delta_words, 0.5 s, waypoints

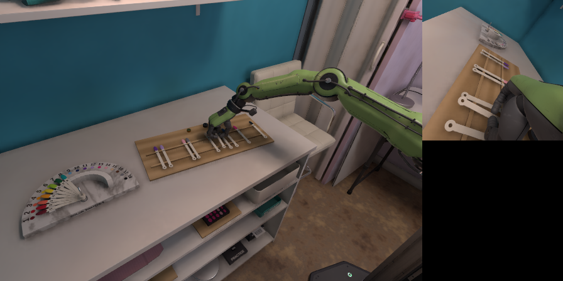R 55 634 780, -2 100 -2, -97 -2 -25, 0, tips 17 35 106, 19 55 108, 6 44 70, -10 41 63. Base. Camera 659, 3 64 77, 100 -4 0

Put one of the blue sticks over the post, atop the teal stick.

R left 22 up 63 near 116 tipaway 5 ccw 27 tipright 6t500502499i500499500m500500501r500500500 B500500500
